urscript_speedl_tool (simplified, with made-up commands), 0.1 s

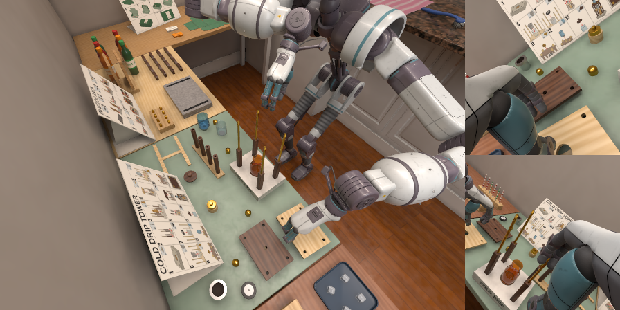R 136 554 632, -9 98 -17, -58 -19 -79, 60, tips 22 17 153, 33 98 155, 9 99 154. L 197 773 230, -1 100 0, 89 1 46, 47, tips 22 -25 153, 30 -91 154, 6 -93 154. Base. Camera 861, -3 82 58, 100 4 0

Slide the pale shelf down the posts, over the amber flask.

right: speedl(in_tool([-0.189, 0.070, -0.124, -0.14, 0.02, -0.22]), a=5)
right: rq_move(125)
right: set_thumb([0.000, 0.000, 0.000])
right: set_index([0.000, 0.000, 0.000])
right: set_middle([0.000, 0.000, 0.000])
left: speedl(in_tool([0.000, 0.000, 0.000, 0.00, 0.00, 0.00]), a=5)
left: rq_move(146)
left: set_thumb([0.000, 0.000, 0.000])
left: set_index([0.000, 0.000, 0.000])
left: set_middle([0.000, 0.000, 0.000])
set_base([0.000, 0.000, 0.00])
